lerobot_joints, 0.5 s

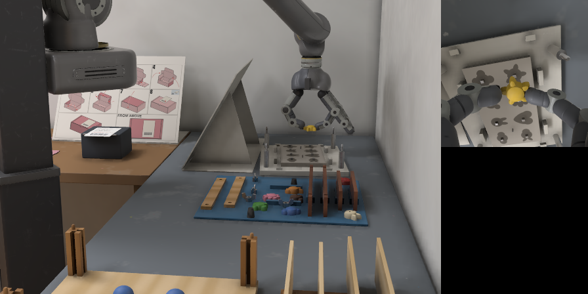R joints -6 66 -6 63 -10 60 35, 760 33 84, 0 -1 -100, 62 -78 1, 28, tips 0 -28 158, 30 111 168, 0 24 160, -30 117 163. Torso joints 866. Base. Camera -451 -1319 453, 54 81 -23, 83 -55 -1
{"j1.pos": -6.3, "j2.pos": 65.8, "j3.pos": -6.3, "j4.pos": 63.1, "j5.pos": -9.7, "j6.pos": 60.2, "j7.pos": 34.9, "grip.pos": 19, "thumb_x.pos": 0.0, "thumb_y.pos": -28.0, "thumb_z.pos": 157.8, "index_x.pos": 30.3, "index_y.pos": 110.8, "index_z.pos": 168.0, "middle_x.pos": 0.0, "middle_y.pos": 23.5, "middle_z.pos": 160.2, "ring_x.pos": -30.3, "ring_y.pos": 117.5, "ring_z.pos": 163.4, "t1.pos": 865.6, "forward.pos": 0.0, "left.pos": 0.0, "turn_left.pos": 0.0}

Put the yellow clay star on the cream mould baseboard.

{"j1.pos": 0.0, "j2.pos": 66.6, "j3.pos": 5.8, "j4.pos": 62.7, "j5.pos": -24.0, "j6.pos": 59.8, "j7.pos": -18.9, "grip.pos": 9, "thumb_x.pos": 0.0, "thumb_y.pos": -26.0, "thumb_z.pos": 157.0, "index_x.pos": 30.3, "index_y.pos": 110.7, "index_z.pos": 168.1, "middle_x.pos": 0.0, "middle_y.pos": 19.7, "middle_z.pos": 158.6, "ring_x.pos": -30.3, "ring_y.pos": 117.2, "ring_z.pos": 163.6, "t1.pos": 865.6, "forward.pos": -0.1, "left.pos": 0.0, "turn_left.pos": 0.0}
